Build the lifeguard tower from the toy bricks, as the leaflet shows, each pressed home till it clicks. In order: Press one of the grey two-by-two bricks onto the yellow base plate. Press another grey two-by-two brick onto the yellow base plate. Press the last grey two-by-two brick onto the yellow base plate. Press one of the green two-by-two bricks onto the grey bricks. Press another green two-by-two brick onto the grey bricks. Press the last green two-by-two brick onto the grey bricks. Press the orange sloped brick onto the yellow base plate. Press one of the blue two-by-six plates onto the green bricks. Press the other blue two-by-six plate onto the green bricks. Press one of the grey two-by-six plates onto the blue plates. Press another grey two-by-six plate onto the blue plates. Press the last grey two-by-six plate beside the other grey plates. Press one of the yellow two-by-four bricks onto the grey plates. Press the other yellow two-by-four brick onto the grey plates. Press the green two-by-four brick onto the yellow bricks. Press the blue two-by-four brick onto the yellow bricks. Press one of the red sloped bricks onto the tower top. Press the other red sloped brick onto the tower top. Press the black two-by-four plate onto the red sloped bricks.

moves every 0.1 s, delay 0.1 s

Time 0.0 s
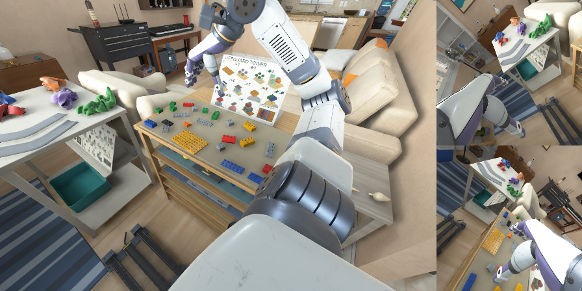C543 R490549365500600500418500557096t515488623i521606624m504606625r487607622l472604602e573555352 L383551313500600500582500443096t515512623i521394624m504394625r487393622l472396602e390535223 E445543

hold
B501500498
B503500493
B506500487
B509500480
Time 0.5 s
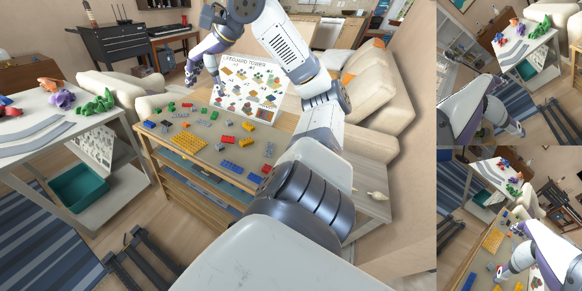C543 R490549365500600500418500557096t515488623i521606624m504606625r487607622l472604602e572555352 L383551313500600500582500443096t515512623i521394624m504394625r487393622l472396602e390535223 E445543

B513500473
B516501466
B520502460
B523502453
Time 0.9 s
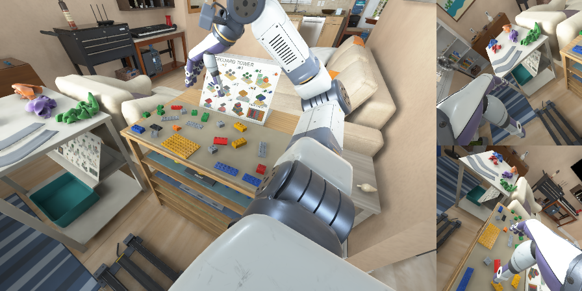C543 R490549365500600500418500557096t515488623i521606624m504606625r487607622l472604602e572555352 L383551313500600500582500443096t515512623i521394624m504394625r487393622l472396602e391535221 E445543

B526503448
B530504442
B533506438
B536509434
